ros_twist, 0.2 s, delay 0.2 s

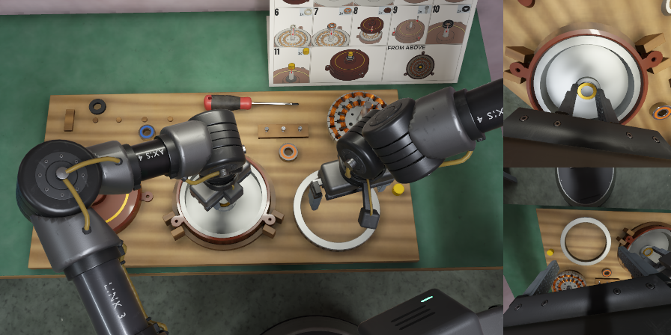R 379 -75 187, 0 0 -100, 0 100 0, 110. L 480 125 46, 0 0 -100, 46 -89 0, 33. Base. Camera 128 166 1088, 35 -10 -93, -28 -96 0

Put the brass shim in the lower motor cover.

right_twist: {linear: {x: 0.000, y: 0.000, z: 0.000}, angular: {x: 0.00, y: 0.00, z: 0.00}}
right_gripper: {position: 0.110}
left_twist: {linear: {x: 0.000, y: 0.000, z: 0.000}, angular: {x: 0.00, y: 0.00, z: 0.00}}
left_gripper: {position: 0.048}
cmd_vel: {linear: {x: 0.000, y: 0.000}, angular: {z: 0.00}}
